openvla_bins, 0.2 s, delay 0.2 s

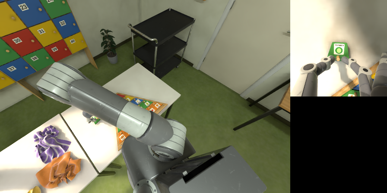R -382 165 963, 0 53 85, 60 -68 42, 19, tips 0 -23 176, 30 124 157, 0 19 178, -30 125 157. Base. Camera 946, 0 -53 -85

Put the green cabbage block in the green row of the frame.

128 128 128 128 128 128 0 128 128 128 128 128 128 128 126 128 128 128 128 128 128 128
